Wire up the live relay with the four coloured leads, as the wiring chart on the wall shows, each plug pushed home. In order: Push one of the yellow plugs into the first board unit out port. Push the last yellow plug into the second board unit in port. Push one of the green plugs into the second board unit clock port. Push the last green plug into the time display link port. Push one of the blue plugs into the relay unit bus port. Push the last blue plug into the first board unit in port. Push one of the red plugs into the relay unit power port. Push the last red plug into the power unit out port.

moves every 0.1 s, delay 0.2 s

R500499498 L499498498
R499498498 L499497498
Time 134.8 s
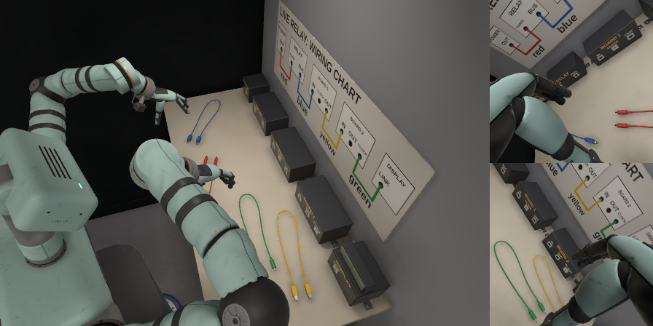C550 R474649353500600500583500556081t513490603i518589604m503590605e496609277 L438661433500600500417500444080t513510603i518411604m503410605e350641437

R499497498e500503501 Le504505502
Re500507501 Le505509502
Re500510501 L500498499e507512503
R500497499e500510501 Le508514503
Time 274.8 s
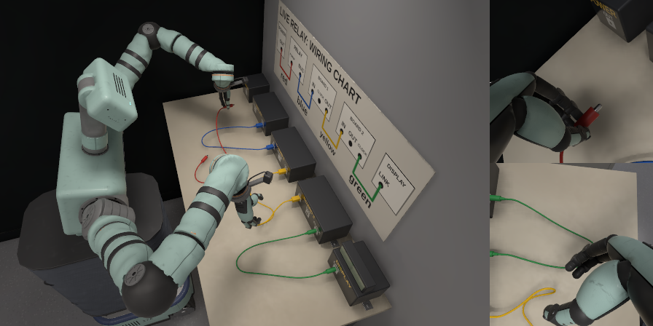C550 R503685364544572553483565426046t513510604i517569605m504569605e453637295 L477709504514597480533476409006t513472604i517451605m503455605e411638514

L510526503
L512511503
L508502502
L502499500500500499500
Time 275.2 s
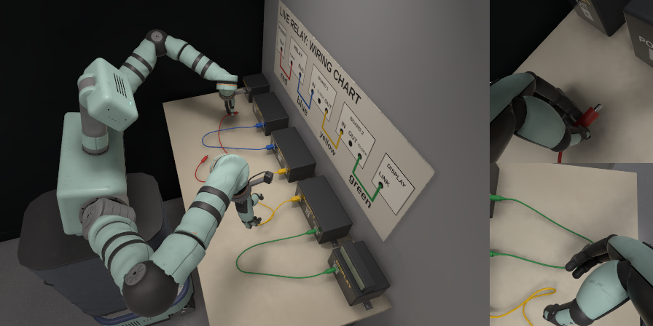C550 R504685364544573553483565425046t513510604i517569605m504569605e453637295 L481723509514597478529475407006t513472604i517451605m503455605e415646516

hold
hold
hold
hold
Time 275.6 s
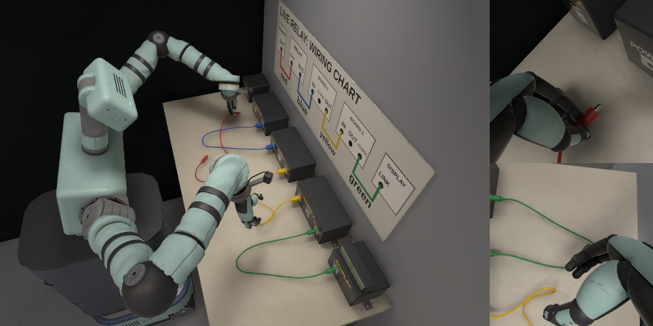C550 R503685364544573553483565426046t513510604i517569605m504569605e453637295 L483723509515597478528475407006t513472604i517451605m503455605e416646516

L499499499
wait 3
L507498502500502499500
L515499505501504499500
L518499507501505498500
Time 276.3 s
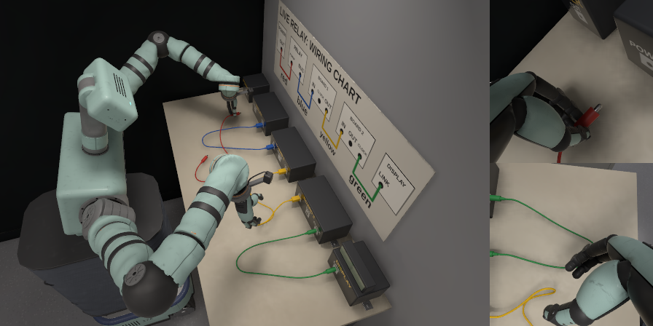C550 R504685364544573553483565426046t513510604i517569605m504569605e453637295 L483723509515597478528475407006t513472604i517451605m503455605e416647515

L519498507501505498500
L518498506500504498500
L517498506500503498500
L513498505501502498500
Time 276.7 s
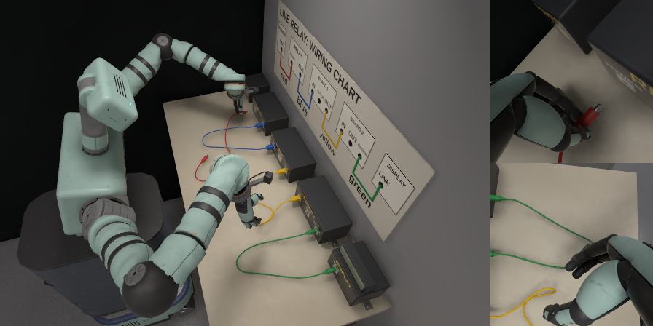C550 R504685364544573553483565425046t513510604i517569605m504569605e453637295 L491723511515597478521476405006t513472604i517451605m503455605e420648513

L508499503
L506499502
L504498501
L502498501
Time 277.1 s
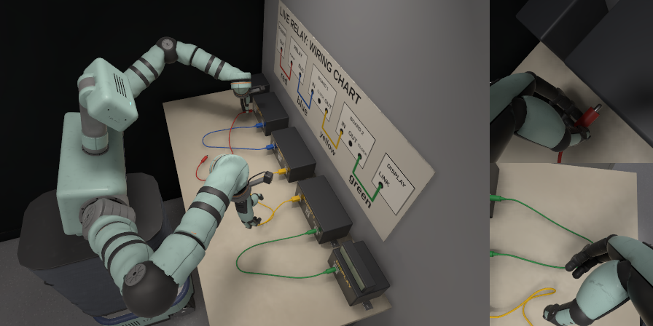C550 R504685364544573553483565426046t513510604i517569605m504569605e453637295 L497723513516596478518475405006t513472604i517451605m503455605e424650511

hold
hold
L502498501
L505498501
